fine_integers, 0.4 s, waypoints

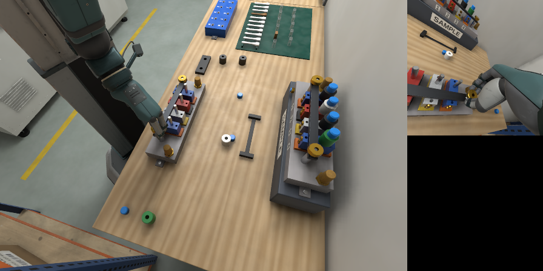R 383 -11 99, 2 -2 -100, 100 -6 2, 20, tips 16 28 124, 21 63 125, 4 63 125. Base. Camera 679 -115 524, -37 34 -86, 73 68 -5
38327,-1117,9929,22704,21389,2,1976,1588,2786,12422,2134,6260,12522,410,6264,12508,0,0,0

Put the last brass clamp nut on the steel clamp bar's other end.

38180,-1065,9571,22704,21364,-12,534,1730,4333,12001,2077,5236,12243,435,5745,12315,-6,0,-4
